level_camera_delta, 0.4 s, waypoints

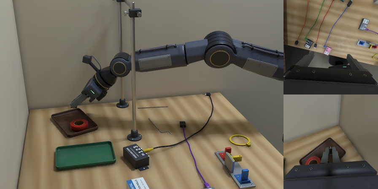R -235 552 1166, -75 66 8, 11 0 99, 9. L 362 369 580, 0 100 0, -36 0 93, 110. Base. Camera 614, 0 41 91, 100 1 0

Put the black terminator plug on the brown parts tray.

R495528500500500500491 L500500500 B500500500
